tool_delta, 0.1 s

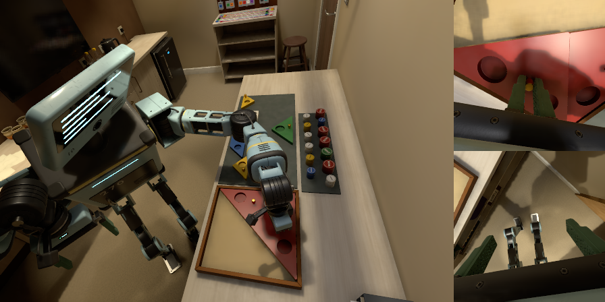R -431 494 213, 0 100 0, -78 0 -63, 110. L 44 705 327, 0 100 1, -23 -1 97, 13. Base. Camera 767, -12 70 70, 98 17 0

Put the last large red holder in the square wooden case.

R500500500 L499500504500500500487 B500500500
